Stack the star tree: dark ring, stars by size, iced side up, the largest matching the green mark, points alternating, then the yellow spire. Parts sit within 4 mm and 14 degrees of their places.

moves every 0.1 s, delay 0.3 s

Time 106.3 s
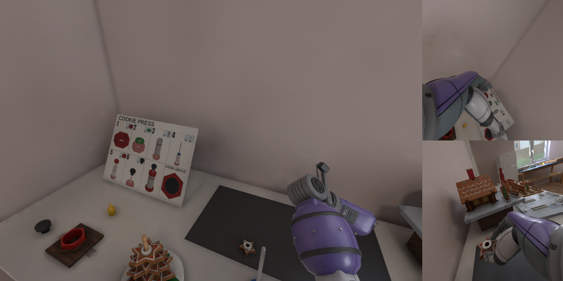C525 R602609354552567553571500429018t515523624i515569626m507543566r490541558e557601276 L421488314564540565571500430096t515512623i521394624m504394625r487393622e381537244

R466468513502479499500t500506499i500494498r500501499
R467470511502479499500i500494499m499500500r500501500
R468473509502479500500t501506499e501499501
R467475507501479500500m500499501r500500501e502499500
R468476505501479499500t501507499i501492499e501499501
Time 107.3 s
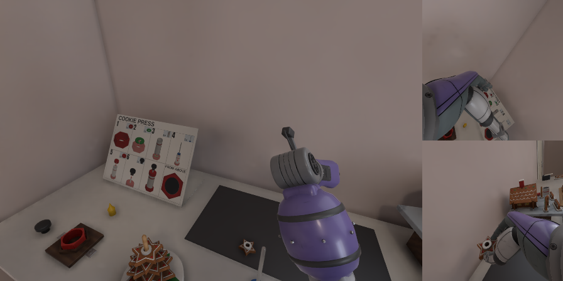C525 R566579365504563577600500495018t516523624i515569626m506544564r490543557e555601277 L421488314564540565571500430096t515512623i521394624m504394625r487393622e381537244

R469487497501479501500t500507499i501493498e503499500
R468487497501479500500t500506499
R468488496500479500500
R468489496500479500500i501494499
R469490496500479501500t501508499
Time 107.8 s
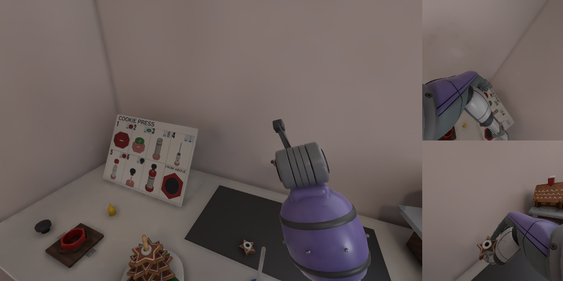C525 R549571364476562575595500530018t515523624i515568625m506544565r490543557e555601277 L421489314564540565571500430096t515512623i521394624m504394625r487393622e381537244

R471490496501481501500t501507499
R475492496500484500500
R481495496500488500500t500506499
R488497497500491500500
R494498499e504499502
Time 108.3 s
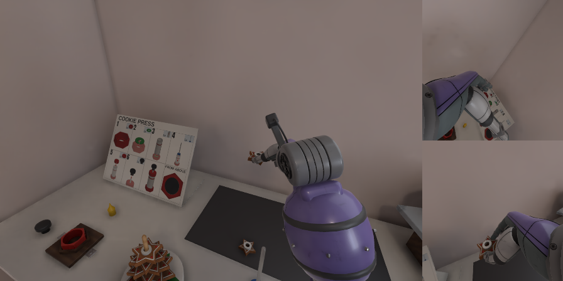C525 R532566362452561562579500561018t516523624i515569626m506544565r490543557e554600278 L421489314564540565571500430096t515512623i521394624m504394625r487393622e381537244

R498499500500498500500
hold
hold
R490501500e501498501
R478503500e501497503
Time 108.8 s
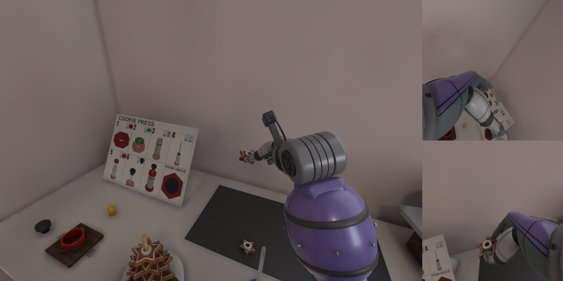C525 R527565360445562557572500570018t515523624i515569626m506544565r490543557e555599279 L421488314564540565571500430096t515512623i521394624m504394625r487393622e381537244

R464505501e494497505
R455507501500499501500e492496507
R447508501501497501500e492493509
R445509501501496501500e493491510
R446511502501494502500i501492498e494491511
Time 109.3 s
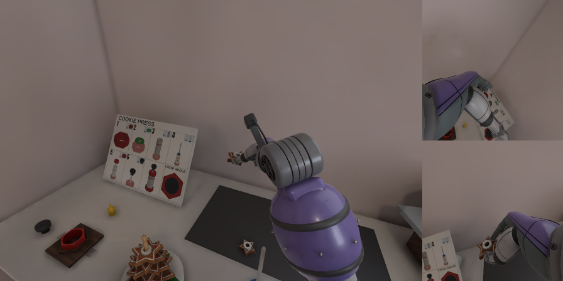C525 R517566361445562557572500570018t515523624i515569626m506544565r490543557e554598281 L421488314564540565571500430096t515512623i521394624m504394625r487393622e381537244

R445512502501491502500t501508498i501491498e496490512
R449514501501487502500t501510498i501490498m500500499r500500499e499492509
R452515500501484502500t501512497i501489497e497495504
R459515497501481501500t501513497i502487497m500501498
R467512493500480500500t501514497i502486497
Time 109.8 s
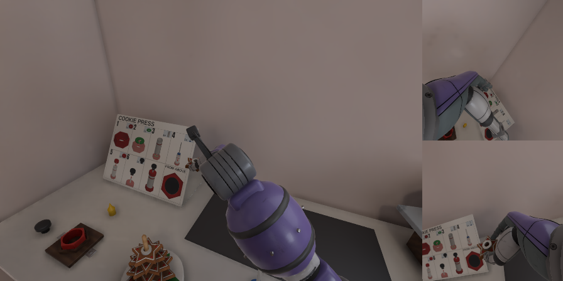C525 R489571361438559552564500577018t515523624i515568625m506544565r490543557e551594286 L421488314564540565571500430096t515512623i521394624m504394625r487393622e381537244

R476510489500480500500r500501499
R481509487500480500500i502486496
R486508484499480499500
R489506481499480498500
R491504478500480497500e518495503
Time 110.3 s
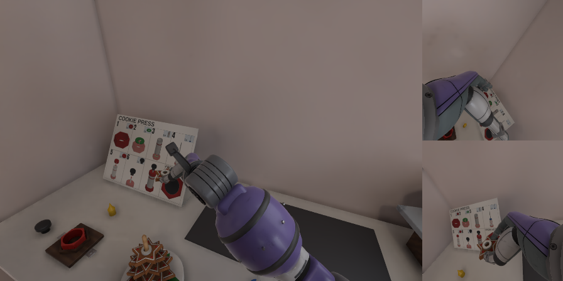C525 R471578357425559529536500593018t515524624i515568626m506545563r490543556e550593287 L421489314564540565571500430096t515512623i521394624m504394625r487393622e381537244

R494503476500480497500t501510498i501491498
R496502476500480497500t501511498i501490498
R498500475500480497500t501513497i501488497
R499499474500480497500t501514497i501486497
R499498474500481497500i502486496
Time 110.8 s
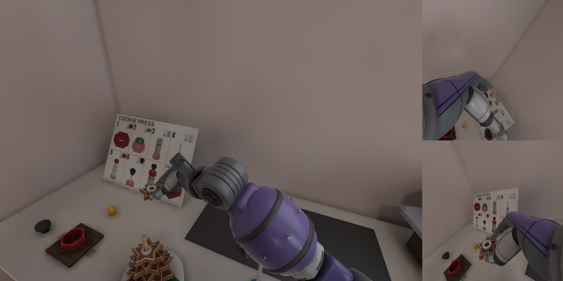C525 R466581346422562502502500600018t516523624i515568625m506545563r490544556e558592287 L421488314564540565571500430096t515512623i521394624m504394625r487393622e381537244

R499499474500480497500
R500502475501481497500t501512497i502488497
R500507479501484498500t501511498i501490498
R500513483500487499500t501509498i501492498
R500514490500492499500t501506499i501494499r500499501
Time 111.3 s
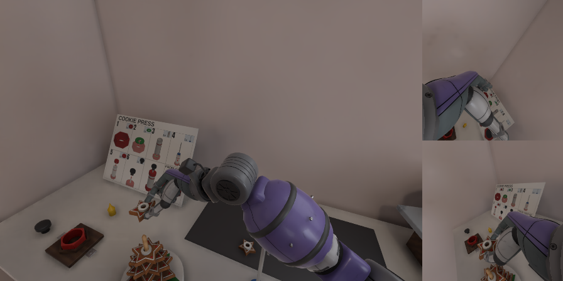C525 R465581331429567476468500595018t516524624i515568625m506545563r490544556e564588289 L421488314564540565571500430096t515512623i521394624m504394625r487393622e381537244

R500512497t500506499m500499501
R500508500m500499502r500499502
hold
hold
hold
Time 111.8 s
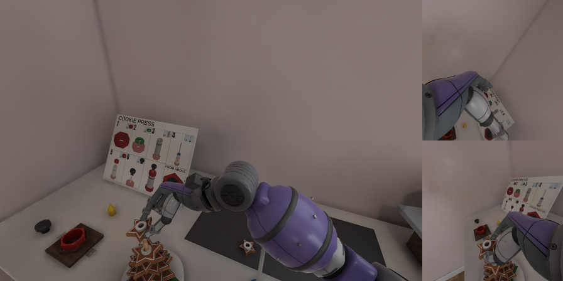C525 R465586325435568466453500589019t516523624i515569626m506545563r490543556e567588288 L421488314564540565571500430096t515512623i521394624m504394625r487393622e381537244

R500504501
R500509501500501500500
R500512500
R500513500
R500515500
R500518500
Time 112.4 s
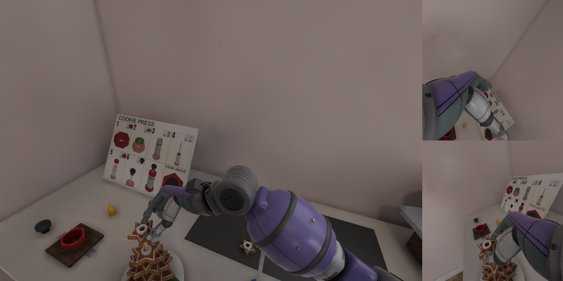C525 R465589325435568467454500589018t515523624i515569626m506544564r490542558e567589287 L421488314564540565571500430096t515512623i521394624m504394625r487393622e381537244

R500521500
R500522500
R500516500
R500509500
R500504500
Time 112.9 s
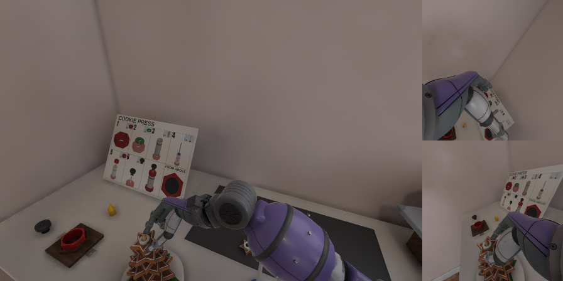C525 R465598325435568467454500589018t515523624i515569626m506544564r490542558e568592283 L421488314564540565571500430096t515512623i521394624m504394625r487393622e381537244

hold
hold
Rt500505499i500495499
Rt500502500i500498500
Rt500499500i500501500
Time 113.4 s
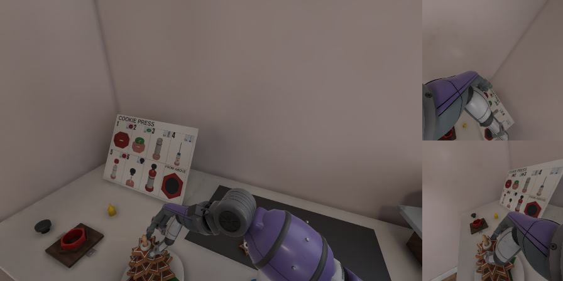C525 R465602325435568467454500589018t515523624i515569626m506544564r490542558e568594282 L421488314564540565571500430096t515512623i521394624m504394625r487393622e381537244

Rt500499500i500501500
Rt500498500i500502500
Rt500497500i500502500
Rt500495500i500506500m500500501r500499501
Rt500497500m500499505r500499504
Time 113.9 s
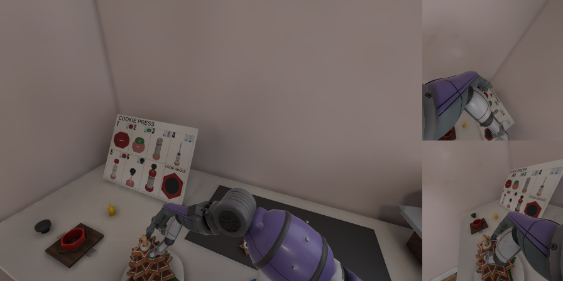C525 R465602325435568467454500589021t515522624i515570626m506544564r490542558e568594282 L421488314564540565571500430096t515512623i521394624m504394625r487393622e381537244

Rt500498500m500499507r500499505
Rm500499507r500499506
R501499501m500500505
R504492502r500499503
R509484505
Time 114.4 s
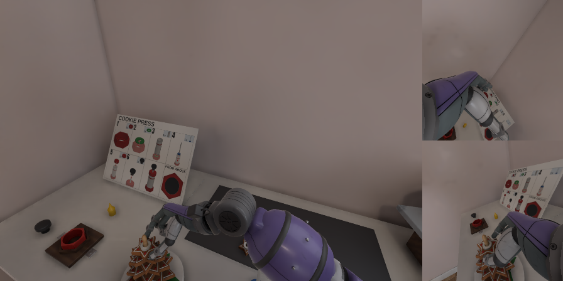C525 R465602325435568467454500589027t515518624i515576626m506543570r490541562e568594282 L421488314564540565571500430096t515512623i521394624m504394625r487393622e381537244

R517481508i500499500r500500501e514488506
R525484511499502501500e520488503
R536493513499505502500
R545504513498508504500
R551512514498510504500
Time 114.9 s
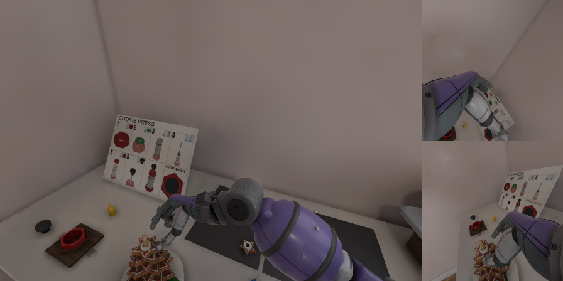C525 R470596328435568467455500589027t515517624i515577626m506543574r490540566e571591283 L421489314564540565571500430096t515512623i521394624m504394625r487393622e381537244

R553517513498511504500
R552519513499512503500
R551521512499512502500
R551521512500512501500
R550521511500511499500
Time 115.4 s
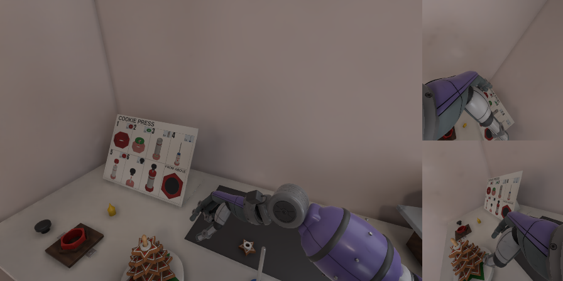C525 R494599335426563476469500595027t515517624i515576626m506543574r490540566e588589274 L421488314564540565571500430096t515512623i521394624m504394625r487393622e381537244

R550522511501511497500
R549522511501512496500
R548524510500512495500
R544525509500511496500
R532528507500507497500
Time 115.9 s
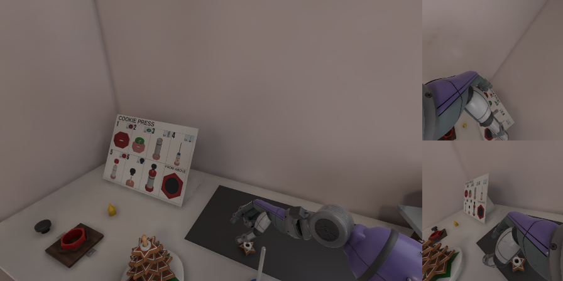C525 R519610341424564492489500599027t515517624i515576626m506543574r490540566e602586261 L421488314564540565571500430096t515512623i521394624m504394625r487393622e381537244

R518528504500504498500
R507523502
R502515501500501499500
R500507500
hold
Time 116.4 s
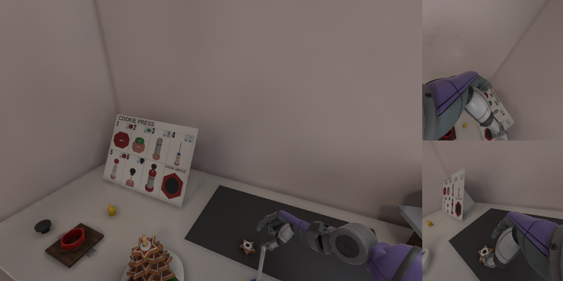C525 R536623345426568502503500600027t515517624i515576626m506543574r490540566e607584254 L421488314564540565571500430096t515512623i521394624m504394625r487393622e381537244

hold
hold
R492504501500499500500
R486508501
R485513501500499500500
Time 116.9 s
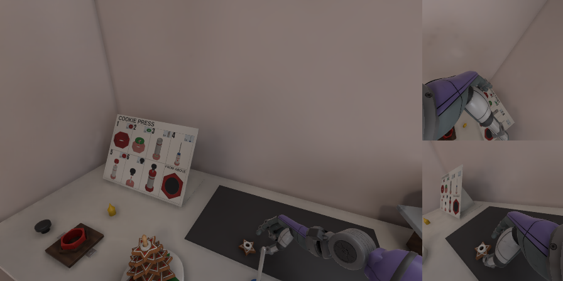C525 R536626345427568502503500600027t515517624i515576626m506543574r490540566e606585254 L421488314564540565571500430096t515512623i521394624m504394625r487393622e381537244

R488514501500499500500
R492513501
R496510500
R499506500
hold
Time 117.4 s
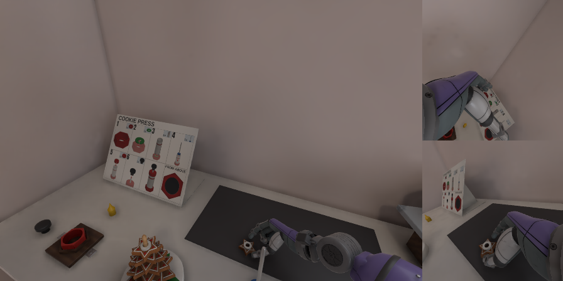C525 R530631346427568501501500600027t515517624i515576626m506543574r490540566e602589255 L421488314564540565571500430096t515512623i521394624m504394625r487393622e381537244

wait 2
Rt499505500i500494500
hold
Rt499505500i500493500
Rt499505500i500493500
Ri500493500
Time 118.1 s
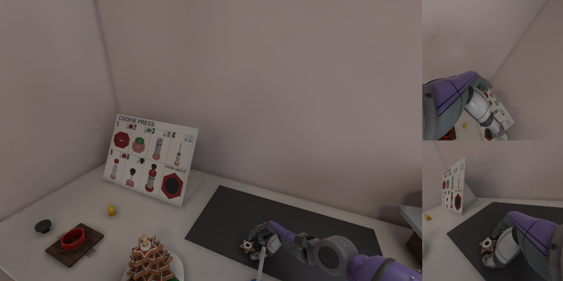C525 R530633346427568501501500600026t516518624i515575626m506543574r490540566e600590256 L421488314564540565571500430096t515512623i521394624m504394625r487393622e381537244

Rt499505500i500493500
Rt499505500i500492500
Rt499503499i500494498
Rt500508498i501490497m500500499r500500499
Rt501514496i502485495m500500497r500500497
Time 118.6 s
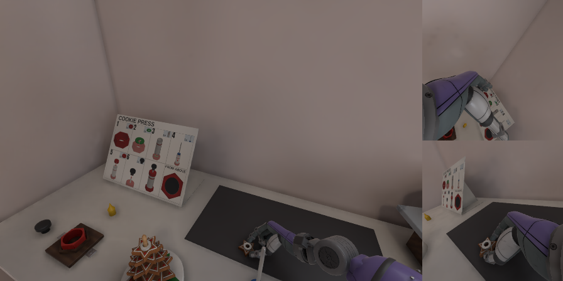C525 R530633346427568501501500600016t516524625i516566626m506543574r490540566e600590256 L421488314564540565571500430096t515512623i521394624m504394625r487393622e381537244

R500496499t500516496i502485495
R500488499t500517496i502484495m500500497r500500497
R499478500t501514497i502486496m500500497r500500497
R496471499500499501500t501509498i501491497m500500497
R489464498500498502500t501508498i501492498m500500497r500500497
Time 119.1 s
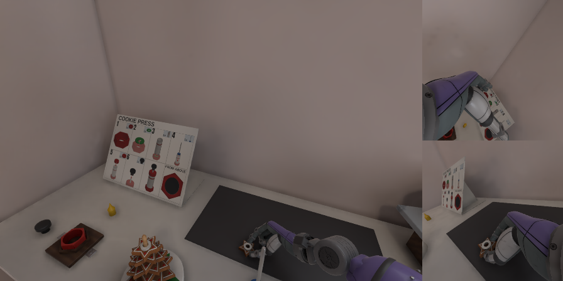C525 R530633346427568501501500600014t516525624i515564626m506543571r490540563e600590256 L421488314564540565571500430096t515512623i521394624m504394625r487393622e381537244

R481457496500496502500m500500497
R473455494500495503500i501492498m500500497r500501498
R469457492500495504500m500501498
R466459491500496504500t501510498i502489497m500501498r500501499
R464460489500497504500t501512498i502488497m500501498r500501498
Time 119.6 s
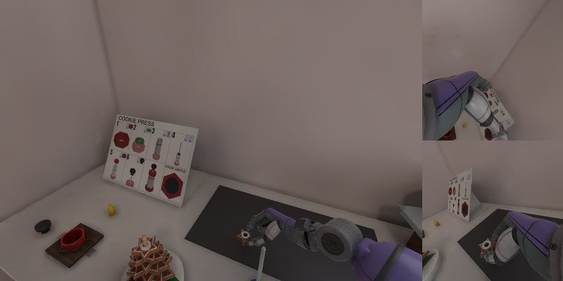C525 R525617345426567499499500600015t515524624i515564626m506544567r490540559e602587257 L421488314564540565571500430096t515512623i521394624m504394625r487393622e381537244

R462462488t501513497i502487496
R461464487499500502500t501515497i502485496r500501498
R458467485500502501500t501516496i502484495m500500499r500501499
R456471484500504499500
R454477482500506498500
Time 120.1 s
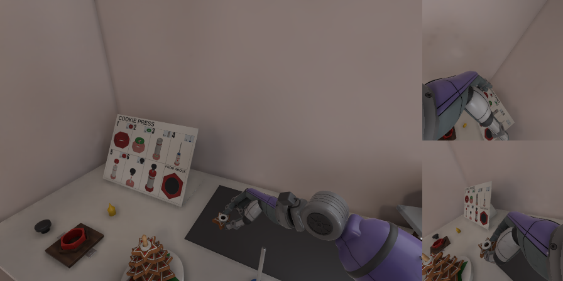C525 R508596340422563495493500600015t515525624i515564626m506545564r490542557e597588265 L421488314564540565571500430096t515512623i521394624m504394625r487393622e381537244

R451481481500507497500
R450487480500509496500e445510523
R450492479500510496500e442507520
R455500481500509496500t501514497i502486496
R467511486500506497500t502515496i503484495
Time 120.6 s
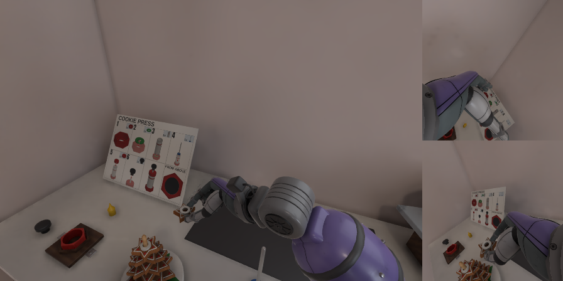C525 R486583331423564501501500600014t515525624i515564626m506545563r490543556e578595276 L421488314564540565571500430096t515512623i521394624m504394625r487393622e381537244

R479516491500504498500t501513497i502486496
R492516496t501509498i502491497
R498510499t501507499i501492498m500500501
Rr500500501
R500502500m500500502
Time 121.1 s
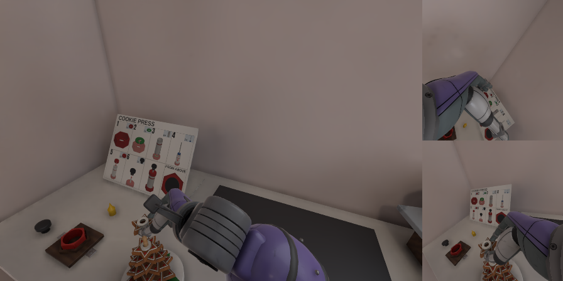C525 R466584324428568511514500599014t515525624i515564626m506545563r490543556e556599280 L421488314564540565571500430096t515512623i521394624m504394625r487393622e381537244

Rt500508498r500499502
hold
R501502501
R501507501
R501510501500499500500
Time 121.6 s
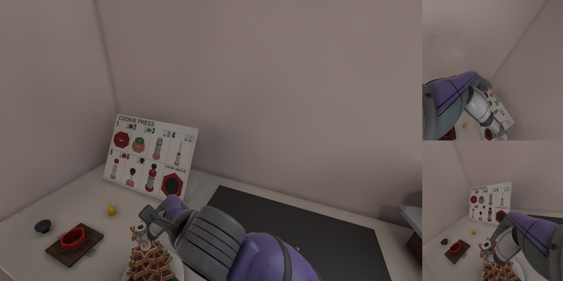C525 R466587323428568511515500599015t516525624i515565626m506545564r490542557e556600278 L421488314564540565571500430096t515512623i521394624m504394625r487393622e381537244

R501512501
R501512501
R500512500
R500511500
R500512500
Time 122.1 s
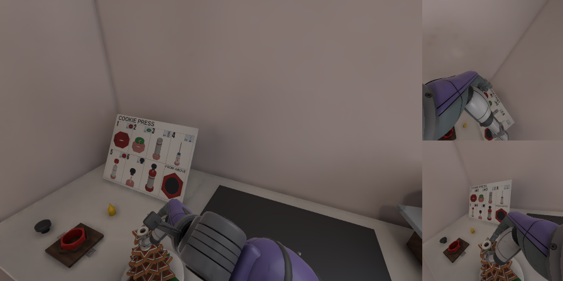C525 R466591324428568510514500599015t515525624i515565626m506545565r490542558e558601277 L421488314564540565571500430096t515512623i521394624m504394625r487393622e381537244

R500511500e505501496
R500509500
R500505500
R500503500
hold
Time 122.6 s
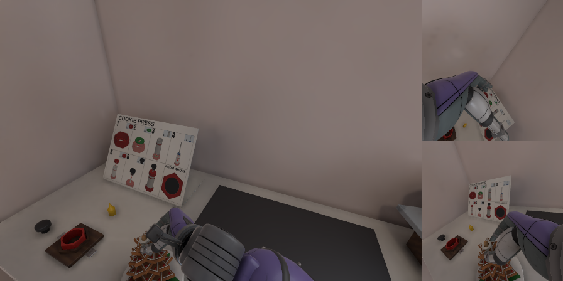C525 R466597324428568510514500599015t515525624i515565626m506545565r490542558e560603274 L421488314564540565571500430096t515512623i521394624m504394625r487393622e381537244

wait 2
Rt500504499i500496499
Rt501500500i500499500
Rt500499500i500501500
Rt500498500i500502500
Rt500498500i500502500
Rt500497500i500503500
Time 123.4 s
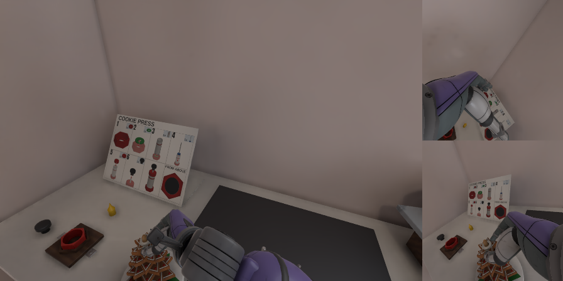C525 R466598324428568510514500599016t515524624i515565626m506545565r490542558e560603273 L421488314564540565571500430096t515512623i521394624m504394625r487393622e381537244

Rt500496500i500507500m500500502r500499503
Rt500498500m500501504r500499505
Rt500501500i500503499m500499507r500499506
Rt500501500m500499507r500499505
R503496499
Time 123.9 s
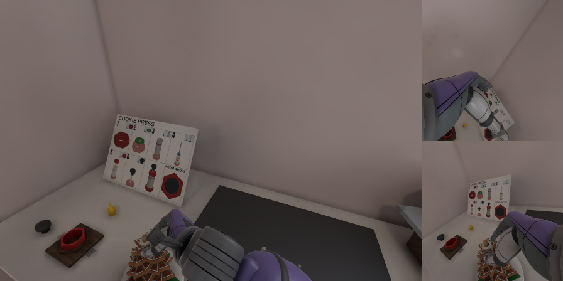C525 R466598324428568510514500599022t515520624i515570626m506545565r490542559e560603273 L421488314564540565571500430096t515512623i521394624m504394625r487393622e381537244

R507488499
R515483499m500500501
R524484500500500501500
R534495505500499502500
R541510512500497503500e550490487
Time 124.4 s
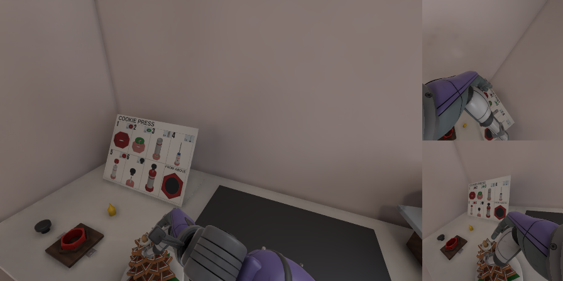C525 R467596324428568510514500599023t515520624i515573625m506544573r490540565e561602274 L421488314564540565571500430096t515512623i521394624m504394625r487393622e381537244

R547519519500495503500
R549520524500493504500
R548514528500492504500
R549506531500491503500
R547497532500490503500
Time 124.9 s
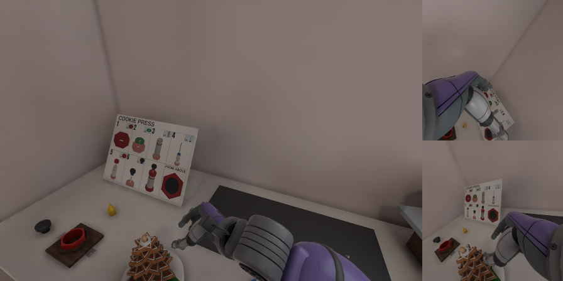C525 R485596328425566508510500600023t515520624i515573625m506544574r490540566e580598270 L421488314564540565571500430096t515512623i521394624m504394625r487393622e381537244

R546492534500490502500
R544490533500491502500
R540488530500492501500
R532489524500493501500
R521491516500494501500
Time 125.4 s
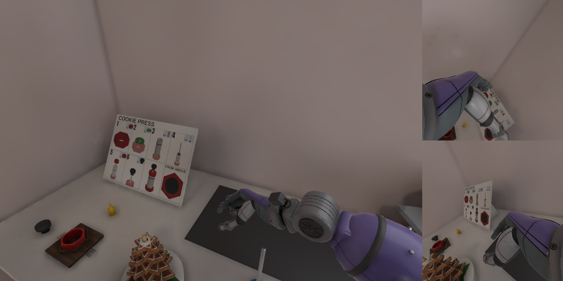C525 R509598343422562495493500600023t515520624i515573625m506544574r490540566e602580269 L421488314564540565571500430096t515512623i521394624m504394625r487393622e381537244

R511496509
R505498504
hold
hold
hold
